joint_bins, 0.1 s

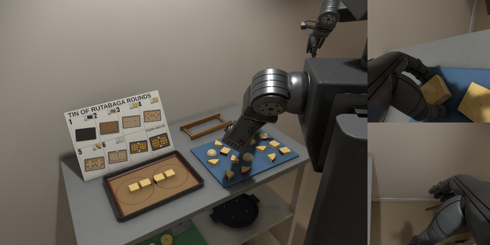R joints 123 13 -110 88 86 -69 77, 568 21 430, 0 0 -100, 100 0 0, 81, tips 13 -10 103, 18 89 104, 3 90 105, -11 90 102, -24 88 86. L joints 28 17 -23 68 17 -54 11, 616 209 27, 0 0 -100, -100 8 0, 43, tips 13 -12 105, 20 -67 106, 6 -67 105, -9 -34 56, -18 -33 50. Torso joints 863. Base. Camera -582 280 781, 83 21 -51, 21 -98 -6

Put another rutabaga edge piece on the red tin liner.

128 128 128 128 128 128 128 255 128 128 128 128 128 128 128 128 128 128 128 128 128 128 128 128 128 128 128 128 128 128 55 128 128 128 128 130 128 128 130 128 128 128 128 128 128 128 128 128 128 128
